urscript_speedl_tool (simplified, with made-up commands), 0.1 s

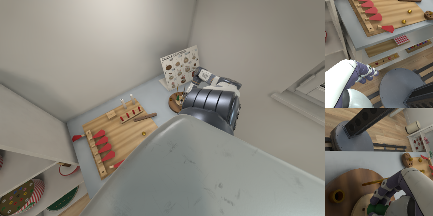R 211 685 572, -27 96 12, -26 4 -97, 13, tips 15 31 124, 23 57 125, 6 60 126, -10 41 60, -21 40 54. L -262 515 -301, 68 74 1, 41 -37 -83, 96, tips 15 12 123, 21 -106 124, 4 -106 125, -13 -107 122, -28 -104 102. Base. Head -58 55. Camera 1522, 0 82 58, 100 0 0

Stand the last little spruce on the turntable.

right: speedl(in_tool([0.004, 0.001, 0.018, -0.07, 0.02, 0.02]), a=5)
right: rq_move(255)
right: set_thumb([0.000, 0.000, 0.000])
right: set_index([0.000, 0.000, 0.000])
right: set_middle([0.000, 0.000, 0.000])
right: set_ring([0.000, 0.000, 0.000])
right: set_little([0.000, 0.000, 0.000])
left: speedl(in_tool([0.000, 0.000, 0.000, 0.00, 0.00, 0.00]), a=5)
left: rq_move(0)
left: set_thumb([0.000, 0.000, 0.000])
left: set_index([0.000, 0.000, 0.000])
left: set_middle([0.000, 0.000, 0.000])
left: set_ring([0.000, 0.000, 0.000])
left: set_little([0.000, 0.000, 0.000])
set_base([0.000, 0.000, 0.00])
set_head([0.00, 0.00])
